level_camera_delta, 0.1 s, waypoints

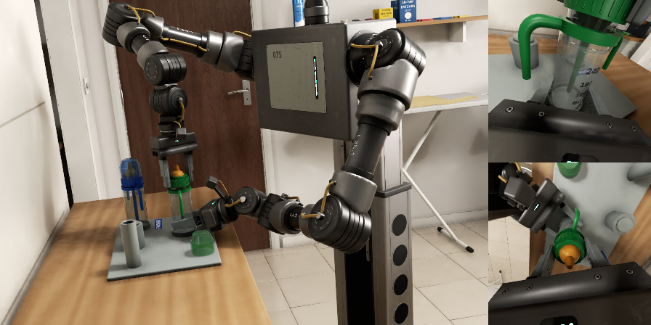R -204 360 1378, 0 100 0, -81 0 -58, 56. L -206 473 1380, -90 27 34, 35 0 94, 57. Camera 517, -2 23 97, 100 9 0

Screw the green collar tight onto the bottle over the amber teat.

R499503503501554501495 L501500499501500501495
